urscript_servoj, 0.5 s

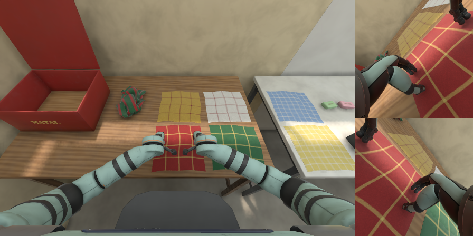R joints 23 26 -54 101 24 -86 88, 410 -93 821, 0 -1 -100, 100 1 0, 40, tips 12 13 105, 18 66 105, 3 65 105. L joints 20 21 -50 100 21 -88 86, 407 78 820, 0 0 -100, -100 -1 0, 40, tips 13 -13 104, 18 -65 105, 3 -66 105. Torso joints 352. Base. Head 0 51. Camera 84 0 1475, 60 0 -80, 0 -100 0
servoj([0.3969, 0.4587, -0.9362, 1.7624, 0.4205, -1.5017, 1.5414]) # right
rq_move(129) # right
set_thumb([0.012, 0.013, 0.105]) # right
set_index([0.018, 0.066, 0.105]) # right
set_middle([0.003, 0.065, 0.105]) # right
servoj([0.3431, 0.3634, -0.8699, 1.7418, 0.3700, -1.5434, 1.4997]) # left
rq_move(130) # left
set_thumb([0.013, -0.013, 0.104]) # left
set_index([0.018, -0.065, 0.105]) # left
set_middle([0.003, -0.066, 0.105]) # left
set_torso([0.352])
set_base([0.000, 0.000, 0.0000])
set_head([0.0009, 0.8987])

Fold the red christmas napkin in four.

servoj([0.3972, 0.4529, -0.9434, 1.7395, 0.4045, -1.4774, 1.5393]) # right
rq_move(128) # right
servoj([0.3432, 0.3643, -0.8771, 1.7190, 0.3554, -1.5126, 1.4988]) # left
rq_move(129) # left
set_thumb([0.013, -0.013, 0.105]) # left
set_base([0.000, 0.000, 0.0002])
